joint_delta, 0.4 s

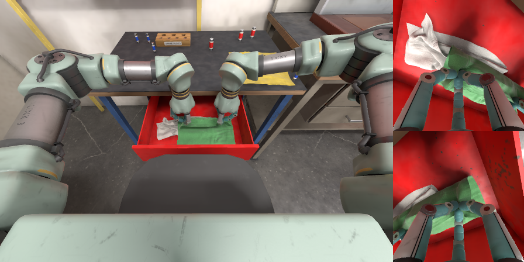R joints 103 28 -112 107 -111 85 22, 482 -121 721, 3 0 -100, -86 -51 -3, 3, tips 0 -9 144, 7 5 143, -8 6 143. L joints 91 21 -96 103 -124 100 21, 481 46 721, 3 0 -100, 87 -50 3, 0, tips 0 7 144, 10 -6 144, -5 -3 143. Torso joints 161. Base. Head 0 55. Camera 106 -9 1186, 56 1 -83, 0 -100 -1

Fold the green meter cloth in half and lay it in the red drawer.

R490509499546494503535497t500511494i489493492m511493492 L484506500548495504540499t500489494i487507492m512507492 B500500500
